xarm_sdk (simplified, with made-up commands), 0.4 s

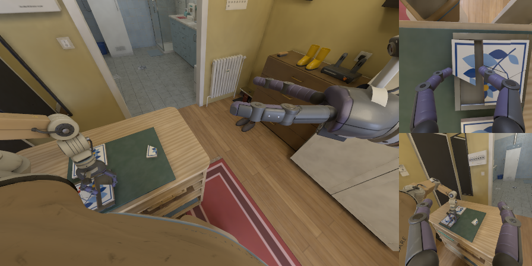R 279 49 534, 11 99 -8, 97 -12 -20, 126, tips 0 -74 146, 0 74 147. L 104 507 45, -24 -19 -95, -79 60 8, 51, tips 0 34 146, 0 -34 146. Base. Camera 71 60 649, 61 23 -75, 38 -92 2
right.set_servo_cartesian([278.9, 49.2, 533.8, -112.2, -77.4, 15.6])
right.set_gripper_position(850)
right.move_thumb(0.0, -74.4, 146.1)
right.move_index(0.0, 73.6, 146.7)
left.set_servo_cartesian([104.0, 507.4, 45.4, 175.0, -17.1, -125.7])
left.set_gripper_position(346)
left.move_thumb(0.0, 34.1, 145.8)
left.move_index(0.0, -33.8, 146.4)
base.move(0.0, 0.0, 0.0)

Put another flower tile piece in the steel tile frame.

right.set_servo_cartesian([278.5, 49.0, 534.1, -112.0, -77.5, 15.5])
left.set_servo_cartesian([91.0, 517.5, 45.6, 174.9, -17.2, -125.8])
left.set_gripper_position(344)
left.move_thumb(0.0, 34.3, 145.8)
left.move_index(0.0, -33.1, 146.4)
